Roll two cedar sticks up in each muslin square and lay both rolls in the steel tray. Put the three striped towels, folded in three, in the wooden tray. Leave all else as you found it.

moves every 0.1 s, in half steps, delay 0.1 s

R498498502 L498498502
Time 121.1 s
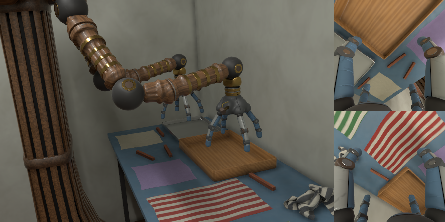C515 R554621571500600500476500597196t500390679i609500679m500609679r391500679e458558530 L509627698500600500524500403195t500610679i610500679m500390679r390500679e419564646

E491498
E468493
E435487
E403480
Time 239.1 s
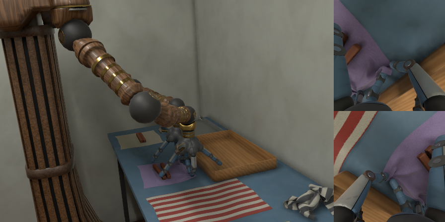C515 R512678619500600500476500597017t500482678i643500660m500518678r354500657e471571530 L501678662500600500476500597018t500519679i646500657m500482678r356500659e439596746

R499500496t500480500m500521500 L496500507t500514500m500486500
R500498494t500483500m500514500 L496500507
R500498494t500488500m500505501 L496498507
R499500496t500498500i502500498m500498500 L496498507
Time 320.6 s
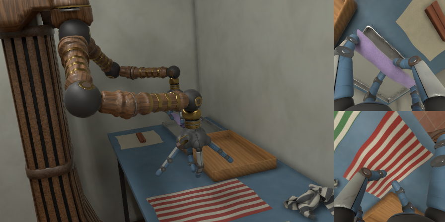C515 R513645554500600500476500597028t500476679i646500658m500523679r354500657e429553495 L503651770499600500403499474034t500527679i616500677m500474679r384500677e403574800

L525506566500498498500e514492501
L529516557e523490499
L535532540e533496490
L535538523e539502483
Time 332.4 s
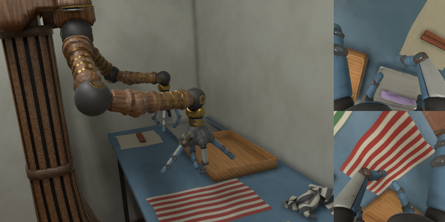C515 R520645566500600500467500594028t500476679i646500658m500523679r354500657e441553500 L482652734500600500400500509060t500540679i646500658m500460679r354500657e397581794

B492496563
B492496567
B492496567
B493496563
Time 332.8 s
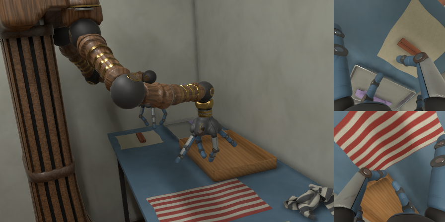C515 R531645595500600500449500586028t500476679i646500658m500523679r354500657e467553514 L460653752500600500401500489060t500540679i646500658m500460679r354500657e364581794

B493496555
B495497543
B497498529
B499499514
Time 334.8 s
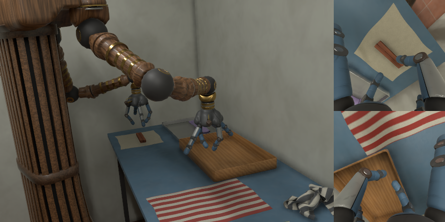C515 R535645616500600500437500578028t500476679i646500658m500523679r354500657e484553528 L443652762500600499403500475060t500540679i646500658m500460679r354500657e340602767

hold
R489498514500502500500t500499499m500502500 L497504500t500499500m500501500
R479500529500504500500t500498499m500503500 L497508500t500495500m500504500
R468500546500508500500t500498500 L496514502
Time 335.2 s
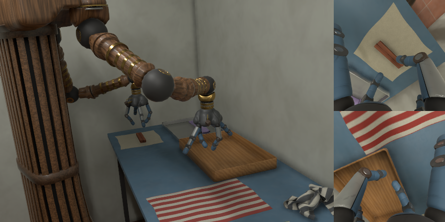C515 R533645619500600500438500579030t500475678i646500658m500525679r354500657e485554529 L443654762500600500403500475057t500538679i646500658m500461679r354500657e340602767

R461500558500510500500 L496518502t500495500m500504500
R459500564500510500500 L497518503t500497500m500504500
R460502563500510500500 L497518503t500498499i499500500m500503499r501500501
R458502561500510500500 L496518502t500495498i497500502m500508497r505500505
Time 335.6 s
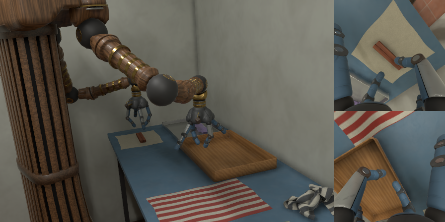C515 R525646633500600500445500583033t500474679i646500658m500526679r354500657e488561536 L443658763500600500403500475048t500533678i645500658m500466678r354500657e339602766

R458502561500510500500 L496518502t500499500i501500499m500501500r500500501
R458500561500510500500 L496518502t500498499i500500501m500503499r501500501
R457500563500510500500 L496518502500502500500t500495498i494500505m500507497r503500503
R457502563500508500500 L496520502t500501501i500500499m500499501r499500498
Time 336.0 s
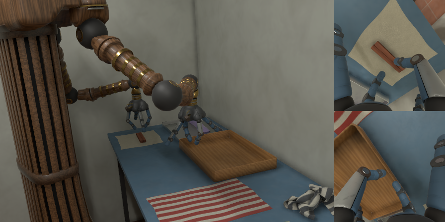C515 R516646647500600500452500588033t500474679i646500658m500526679r354500657e492568546 L442662763500600500403500475038t500529677i643500660m500471676r357500660e339603765

R459502564500508500500 L499520502t500500501i501500499m500501500r499500499
R460502563500510500500 L497518500t500504502i504500497m500495503r496500496
R458502561501510498500 L497518500t500503501
R458504561501510498500 L497516500i505500496
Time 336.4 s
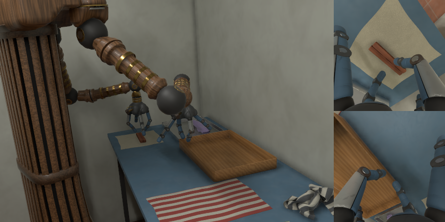C515 R507647661500600500459500591033t500474679i646500658m500526679r354500657e495575557 L442667764500600500403500476043t500532678i642500662m500469678r355500658e338604764

R460506563500510500500 L497512500i504500496
R462508564500510500500 L497510500
R462508564500510500500 L497512500i504500496
R460508563500510500500 L497512500i503500497
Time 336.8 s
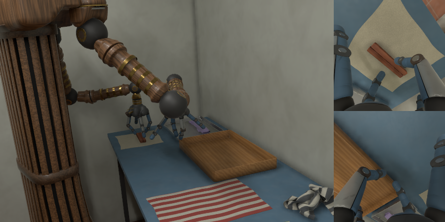C515 R499649675500600499466500594033t500474679i646500658m500526679r354500657e496582572 L442670764500600500403500476045t500533679i642500661m500468679r354500657e338604763

R461508561501508498500 L497510500
R461510561501508498500 L497510500
R462508560503510500500 L498510499i503500497
R468506549503508500500 L498508499
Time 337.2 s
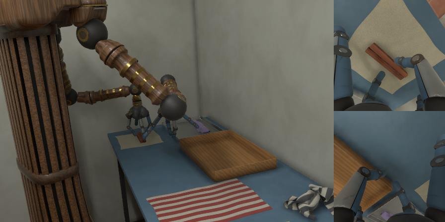C515 R490652689500600500473500596033t500474679i646500658m500526679r354500657e495589586 L442673764500600500403500476045t500533679i641500662m500468679r354500657e338604762

R478504534500506500500 L498506499i503500497
R489502517 Li503500497
Li503500497
Li503500497
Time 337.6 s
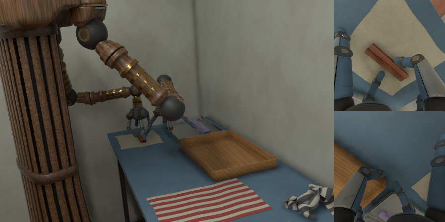C515 R488652694500600499476500597033t500474679i646500658m500526679r354500657e494591591 L442674764500600500403500476045t500533679i638500665m500468679r354500657e338605762

hold
Li505500496
Li506500495
L498502499i505500496
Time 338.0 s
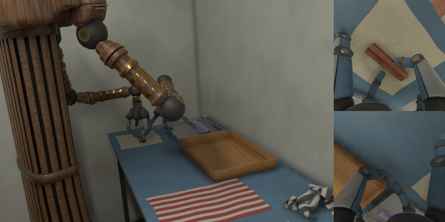C515 R488652694500600500476500597033t500474679i646500658m500526679r354500657e494591591 L442674764500600500403500476045t500533679i639500663m500468679r354500657e338605762

L498508499i505500496
L498512499i505500496
L498512499i505500496
L498508499
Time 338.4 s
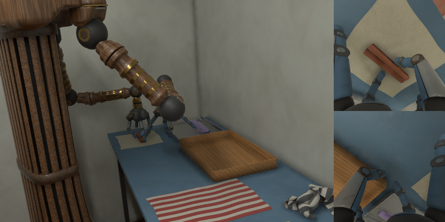C515 R488652694500600500476500597033t500474679i646500658m500526679r354500657e494591591 L442676764500600500403500476045t500533679i645500659m500468679r354500657e338605762

hold
L497500500i502500498
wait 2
Lt500495500i502500498m500505500
Lt500490500
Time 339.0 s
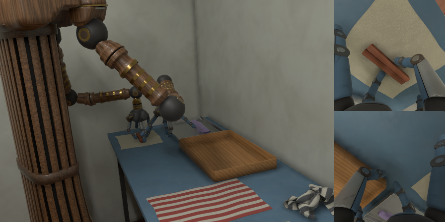C515 R488652694500600500476500597033t500474679i646500658m500526679r354500657e494591591 L442677764500600500403500476045t500533679i644500659m500468679r354500657e338605761

Lt500495500m500505500
Lt500495500m500505500
Lt500499499m500502499
Lt500495498i501500499m500505497r503500503
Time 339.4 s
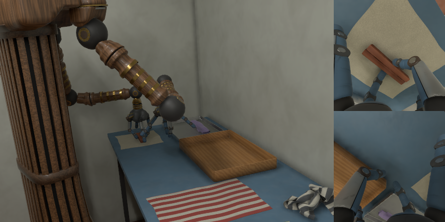C515 R488652694500600500476500597033t500474679i646500658m500526679r354500657e494591591 L442677764500600500403500476033t500526679i643500660m500473679r354500657e338605761

Lt500492496i497500503m500510495r506500505
Li493500506r508500506
Li491500507r508500506
Li491500506m500510495r508500506
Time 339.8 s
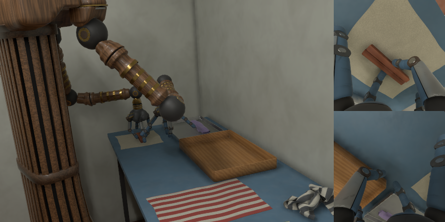C515 R488652694500600500476500597033t500474679i646500658m500526679r354500657e494591591 L442677764500600500403500476031t500524679i637500665m500473679r362500664e338605761

Li493500505r508500505
Li493500504r508500505
Li492500505m500510496r508500505
Lr507500504
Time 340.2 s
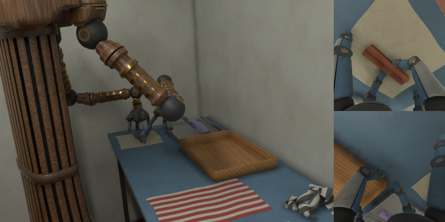C515 R488652694500600500476500597033t500474679i646500658m500526679r354500657e494591591 L442677764500600500403500476031t500524679i627500672m500473678r372500670e338605761

Li494500503r508500504
Lr507500504
Li497500501r505500503
Li496500501r505500503
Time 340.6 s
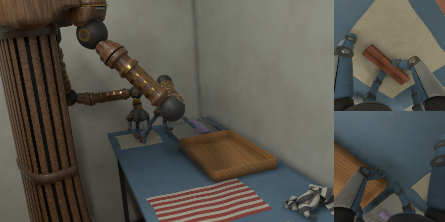C515 R488652694500600500476500597033t500474679i646500658m500526679r354500657e494591591 L442677764500600500403500476031t500524679i620500675m500473679r381500675e338605761

Li496500502r504500502
Li496500502
Lr502500501
hold
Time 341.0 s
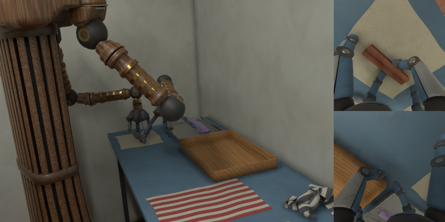C515 R488652694500600500476500597033t500474679i646500658m500526679r354500657e494591591 L442677764500600500403500476031t500524679i616500677m500473679r385500677e338605761

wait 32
L498494499
L500490497
L501488498
L503486500
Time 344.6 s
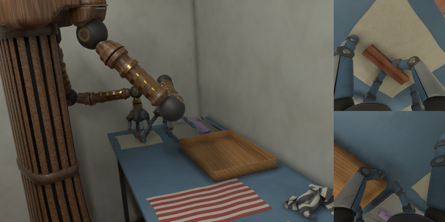C515 R488652694500600500476500597033t500474679i646500658m500526679r354500657e494591591 L442676764500600500403500476031t500524679i616500677m500473679r385500677e338605762

L507488501
L513494500
L514500501500498500500
L514500501m500510495
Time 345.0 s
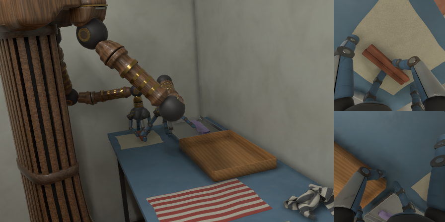C515 R488652694500600500476500597033t500474679i646500658m500526679r354500657e494591591 L445674764500600500403500475031t500524679i616500677m500473679r385500677e341605762

L508506499
L503510500
L500510500
L498506499
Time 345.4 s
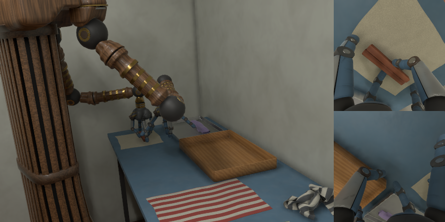C515 R488652694500600500476500597033t500474679i646500658m500526679r354500657e494591591 L447676764500600500403500475031t500524679i616500677m500474678r385500677e342605762

L498504499
hold
hold
hold
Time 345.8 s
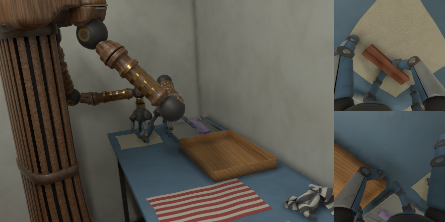C515 R488652694500600500476500597033t500474679i646500658m500526679r354500657e494591591 L447677764500600500403500475031t500524679i616500677m500474678r385500677e342605762

hold
hold
L497496500
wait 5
Lt500495498m500508497
Lt500498499m500503499
Lt500501500m500499500
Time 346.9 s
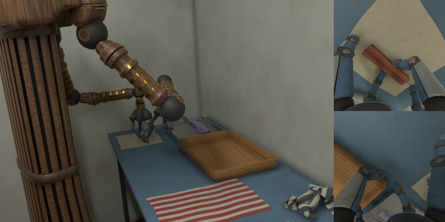C515 R488652694500600500476500597033t500474679i646500658m500526679r354500657e494591591 L447677765500600500403500475032t500525679i616500677m500473679r385500677e342605762

Lt500501500
Lt500502500m500498500
Lt500502500m500498500
Lt500503500m500496500
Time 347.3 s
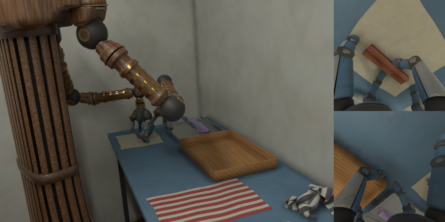C515 R488652694500600500476500597033t500474679i646500658m500526679r354500657e494591591 L447677765500600500403500475037t500527679i616500677m500471679r385500677e342605762

Lt500504500i511500494m500498500r489500494
Li517500491r483500491
Lt500502500i520500488r483500490
Li516500489r484500490
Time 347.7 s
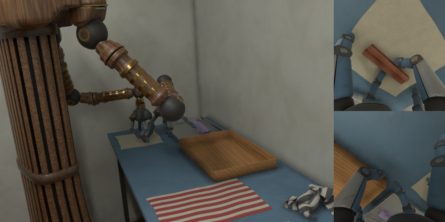C515 R488652694500600500476500597033t500474679i646500658m500526679r354500657e494591591 L447677765500600500403500475043t500531679i632500669m500469679r370500669e342605762

Li513500490m500499500r487500490
Li509500493r490500492
Lr494500495
Li502500498
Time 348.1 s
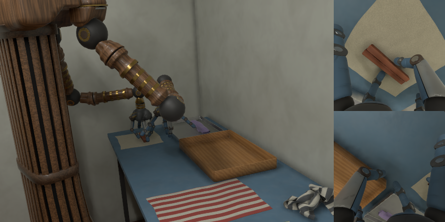C515 R488652694500600500476500597033t500474679i646500658m500526679r354500657e494591591 L447677765500600500403500475044t500531679i645500658m500468679r355500659e342605762

R497498500 L498496499r499500499
R496502512 L497478497i501500499
R491508524 L497458497i504500497
R491510531 L498448499
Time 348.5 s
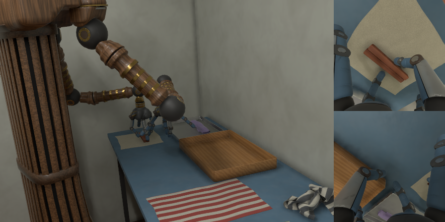C515 R487654698500600500476500597033t500474679i646500658m500526679r354500657e494591594 L446670764500600500403500475044t500531679i645500658m500468679r355500658e342604763

R491508531 L498448499i502500498
R493506518 L500468500
L500488500
hold
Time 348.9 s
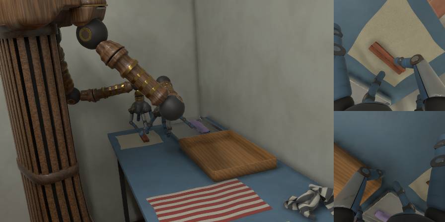C515 R486655702500600500476500597033t500474679i646500658m500526679r354500657e494592598 L447665765500600500403500475044t500531679i646500657m500468679r354500658e343604764

hold
R498498499
hold
R497500500 L499500502500502500500t500495500m500505500
R496500505 L501498506500510500500
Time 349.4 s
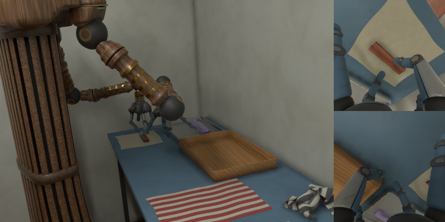C515 R486655702500600500476500597033t500474679i646500658m500526679r354500657e494592598 L447665765500600500403500475042t500530679i646500657m500469679r354500658e343603764

R494502511 L503496512500518500500m500505500
R493504515 L503496518500524500500t500496498i498500502m500505498r501500501
R493504518 L505496522501528498500t500499500i499500500m500501500r499500500
R492504519 L507496521501532498500e508472537
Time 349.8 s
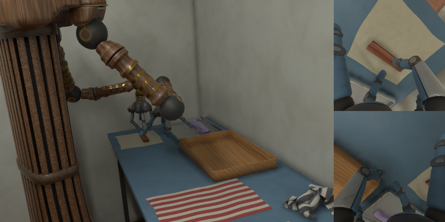C515 R485656704500600500476500597033t500474679i646500658m500526679r354500657e494593602 L448664768500600500400500490031t500525678i646500658m500474678r355500658e344600770

R492504519 L507496521500532500500t500501501i501500499
R492504519 L505494522498530499500t500501500
R491506518 L505494522498530499500
R492506517 L507494521500530500500
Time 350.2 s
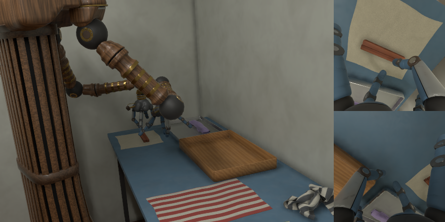C515 R484657709500600500476500597033t500474679i646500658m500526679r354500657e494593606 L449664773500600500401500515033t500526679i646500657m500474679r355500658e345594777

R493504518 L507496521500530500500
R495504519 L505496522501530498500
R492504519 L507496521500530500500
R493504518 L507496521500530500500
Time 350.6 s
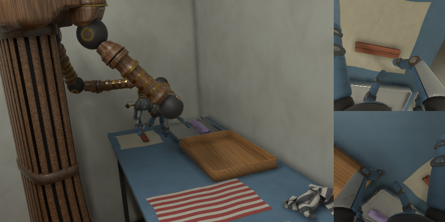C515 R482658714500600499476500597033t500474679i646500658m500526679r354500657e493594611 L451663778500600500408500538033t500526679i646500657m500474679r355500658e347588783

R492504519 L508496519500530500500
R492504522 L509496520501530498500
R492506527 L509498518500532497500e515472523
R488506534 L510500516500532500500
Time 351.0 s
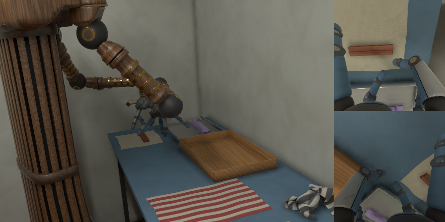C515 R481660719500600499476501597033t500474679i646500658m500526679r354500657e493594617 L453663783500600500420500559033t500526679i646500657m500474679r355500658e349583787

R489506540 L509500515500530500500
R487506541 L509500515500530500500
R487506541 L509500515500530500500
R487506541 L512500514501530498500
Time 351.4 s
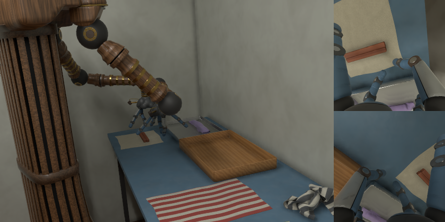C515 R478662728500600499476501597033t500474679i646500658m500526679r354500657e492593627 L456663787499600500437500577033t500526679i646500657m500474679r355500658e353578791

R489506540e501490544 L512500514501530498500
R489506540 L512500514500530500500
R490506541 L511502512500530500500
R487506541 L511502512500530500500
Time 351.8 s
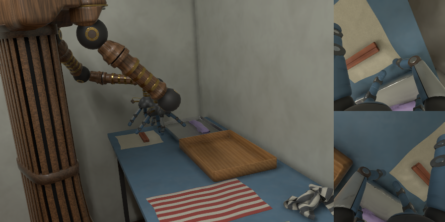C515 R476663738500600499476501597033t500474679i646500658m500526679r354500657e491591637 L458664791499600500457500590033t500526679i646500657m500474679r355500658e356574793

R488504537 L511500512501528498500
R492504527 L508500509501520498500
R495502516 L505498504500512500500
L500498500500506500500
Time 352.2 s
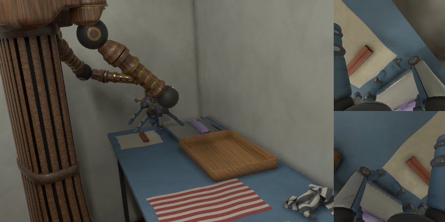C515 R474665746500600499476501597033t500474679i646500658m500526679r354500657e490590644 L461665794500600500475500597033t500526679i646500657m500474679r355500658e359572795

hold
L500498497
R500498497
hold
